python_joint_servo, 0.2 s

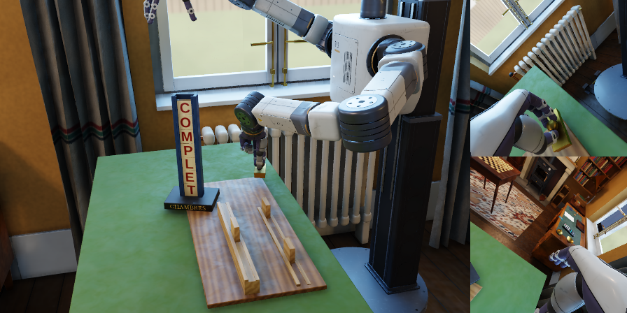R joints 119 15 -79 67 -101 95 -129, 625 -44 469, 0 0 -100, 100 0 0, 96, tips 15 -12 123, 21 106 124, 4 106 125, -13 107 122, -28 104 102. L joints 77 49 -90 112 107 -58 -51, 420 99 69, -1 0 -100, 25 97 0, 10, tips 15 -33 124, 25 -60 126, 6 -57 124, -10 -40 63, -21 -39 56. Torso joints 623. Camera 730 1266 607, -18 -90 -39, -98 21 -3
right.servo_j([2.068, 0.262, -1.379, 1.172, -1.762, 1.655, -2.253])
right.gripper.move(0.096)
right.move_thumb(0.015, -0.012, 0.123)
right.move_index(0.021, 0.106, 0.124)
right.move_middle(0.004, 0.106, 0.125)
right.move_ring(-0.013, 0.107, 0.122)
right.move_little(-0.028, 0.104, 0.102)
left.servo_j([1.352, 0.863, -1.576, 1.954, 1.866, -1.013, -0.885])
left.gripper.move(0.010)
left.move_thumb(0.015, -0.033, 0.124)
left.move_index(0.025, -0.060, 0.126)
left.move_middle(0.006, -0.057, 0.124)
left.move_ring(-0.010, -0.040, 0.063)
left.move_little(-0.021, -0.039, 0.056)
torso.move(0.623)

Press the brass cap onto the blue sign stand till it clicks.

left.servo_j([1.438, 0.880, -1.553, 1.951, 1.879, -1.013, -0.729])
left.gripper.move(0.000)
left.move_thumb(0.017, -0.054, 0.117)
left.move_index(0.022, -0.047, 0.121)
left.move_middle(0.005, -0.049, 0.120)
left.move_ring(-0.010, -0.040, 0.060)
left.move_little(-0.020, -0.040, 0.055)
